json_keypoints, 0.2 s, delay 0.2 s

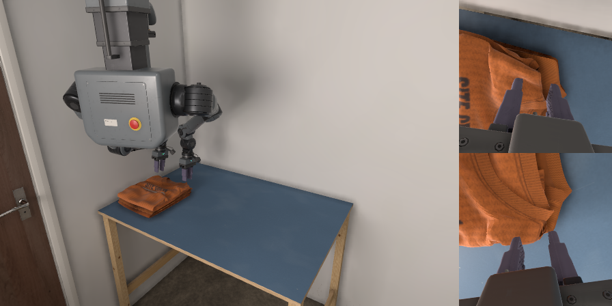R 485 0 107, -12 5 -99, 93 -33 -13, 34. L 562 211 107, -14 11 -98, 93 -33 -17, 34. Base. Camera -1023 -615 892, 90 22 -37, 23 -97 -1
{"right": {"points": [500.2, -6.3, 226.4, 460.0, 8.5, 111.1, 510.6, -9.4, 103.9]}, "left": {"points": [578.8, 198.4, 224.9, 587.1, 202.1, 102.3, 537.0, 220.0, 111.3]}, "base": [0.0, 0.0, 0.000]}

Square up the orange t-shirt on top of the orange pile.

{"right": {"points": [495.2, -4.9, 224.8, 456.1, 10.2, 109.2, 506.9, -7.7, 102.4]}, "left": {"points": [575.8, 200.6, 222.9, 584.3, 204.4, 100.2, 534.1, 222.2, 109.2]}, "base": [0.0, 0.1, 0.000]}
